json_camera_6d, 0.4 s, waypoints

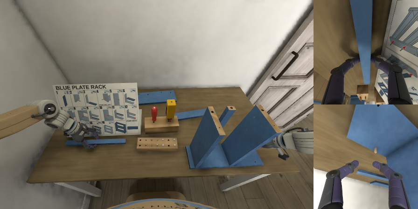R 447 170 634, -18 22 96, -87 43 -26, 34, tips 0 -26 146, 0 25 146. L -333 204 699, 34 61 71, -3 -75 66, 25, tips 0 20 146, 0 -21 146. Base. Camera 674, 0 -66 -75
{"right": {"position": [0.447, 0.170, 0.634], "rotation": [0.467, 0.877, -0.108, -0.865, 0.429, -0.260], "gripper": 0.034, "thumb": [0.000, -0.026, 0.146], "index": [0.000, 0.025, 0.146]}, "left": {"position": [-0.333, 0.204, 0.699], "rotation": [-0.938, 0.250, 0.239, -0.033, -0.753, 0.657], "gripper": 0.025, "thumb": [0.000, 0.020, 0.146], "index": [0.000, -0.021, 0.146]}, "base": [0.000, 0.000, 0.000]}

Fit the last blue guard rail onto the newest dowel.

{"right": {"position": [0.447, 0.170, 0.634], "rotation": [0.467, 0.877, -0.109, -0.865, 0.428, -0.261], "gripper": 0.034, "thumb": [0.000, -0.026, 0.146], "index": [0.000, 0.025, 0.147]}, "left": {"position": [-0.333, 0.206, 0.698], "rotation": [-0.939, 0.250, 0.236, -0.033, -0.749, 0.661], "gripper": 0.003, "thumb": [0.000, -0.016, 0.126], "index": [0.000, 0.028, 0.113]}, "base": [0.000, 0.000, 0.001]}
